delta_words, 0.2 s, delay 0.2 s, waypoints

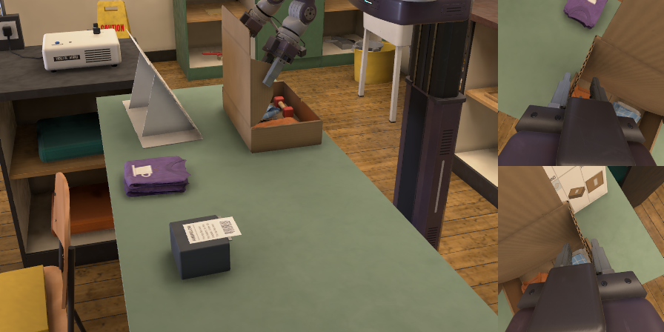R -50 589 1981, -61 79 3, 6 0 100, 39. L 36 591 1666, -51 79 -34, -54 1 84, 39. Base. Camera 815, 0 47 89, 100 1 0

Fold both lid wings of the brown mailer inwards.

R right 3 up 1 away 5 tipaway 0 open 5 L right 6 near 4 tipaway 0 open 5 B500500500
